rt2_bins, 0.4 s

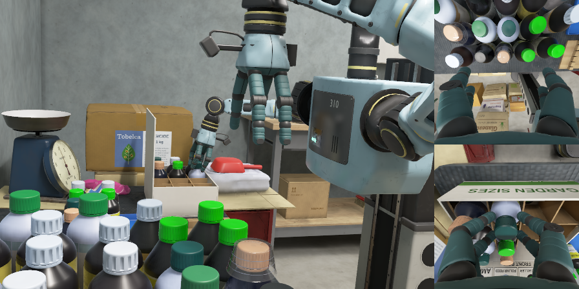R 301 -613 868, 26 1 -96, -4 100 0, 33, tips 19 -25 131, 19 24 131, -19 24 131, -19 -25 131. L 372 288 1137, 0 0 -100, 0 -100 0, 112, tips 19 66 131, 19 -66 131, -19 -66 131, -19 66 131. Base. Camera 570 913 1226, -21 -96 -18, -98 21 6

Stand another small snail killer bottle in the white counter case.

0 132 135 157 128 128 128 181 128 128 128 128 128 128 128 128 128 128 128 128 128 128 128 128 128 128 0 128 128 128 128 128 128 128 128 128 128 128 128 128 128 128
